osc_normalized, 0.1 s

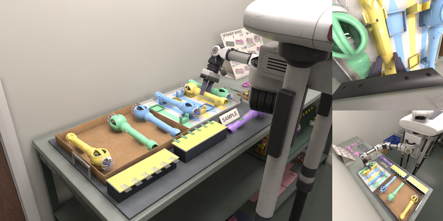R 736 -305 51, 1 43 -90, 1 90 43, 32. Base. Camera -133 776 663, 65 -61 -46, -68 -73 0

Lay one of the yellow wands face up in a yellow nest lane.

[0.000, 0.002, 0.001, -0.044, 0.004, 0.000, 0.68, 0.000, 0.000, 0.000]
